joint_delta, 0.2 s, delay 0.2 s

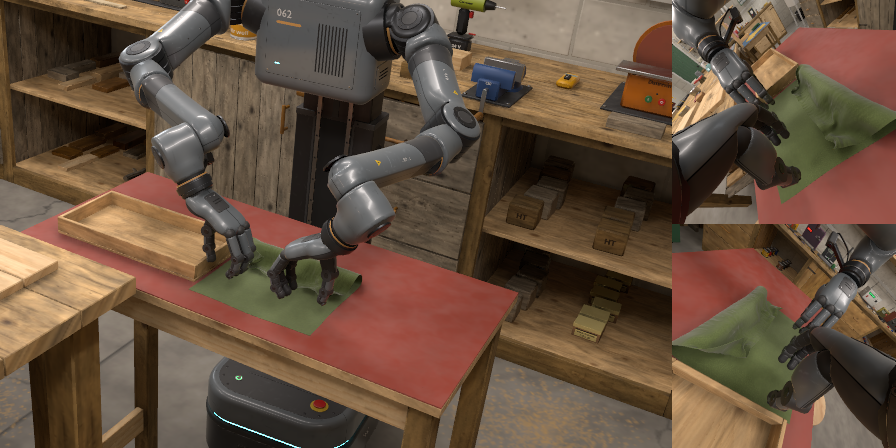R joints 62 25 -62 74 86 -57 -34, 605 70 48, -1 0 -100, 10 99 -1, 46, tips 17 16 124, 26 78 125, 6 78 125, -15 78 121. L joints 48 43 -35 64 95 -86 -79, 623 239 47, -1 0 -100, 11 99 0, 47, tips 17 -15 124, 26 -79 124, 6 -78 125, -15 -78 121. Torso joints 685. Base. Camera 1792 703 803, -84 -30 -44, -38 92 10

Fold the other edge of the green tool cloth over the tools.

R540433526338540477400499t500500500i500500500m500500500r500500500 L609409484273480489407499t500500500i500500500m500500500r500500500 B500500500
